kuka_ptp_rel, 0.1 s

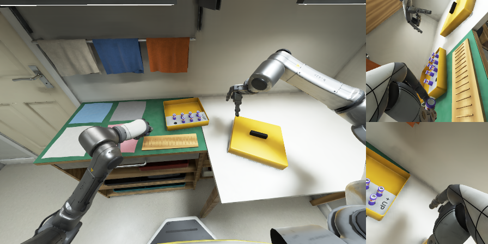R joints 53 70 -36 109 -118 79 -134, 612 -284 177, 0 0 -100, 100 0 0, 74, tips 9 -10 133, 17 112 134, 7 47 80, -11 44 71. L joints 11 28 -21 143 27 -74 -17, 530 148 98, 54 -3 -84, -44 84 -31, 4, tips 16 -37 134, 17 -66 135, 7 -49 68, -11 -46 60. Torso joints 663. Base. Head -4 45. Camera 135 -6 564, 70 -4 -71, -6 -100 0

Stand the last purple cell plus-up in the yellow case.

R: GRIP(73.5)
L: PTP_REL {A1 0.38, A2 -1.95, A3 0.51, A4 -0.34, A5 -1.23, A6 -1.06, A7 3.10}
L: GRIP(0.0)
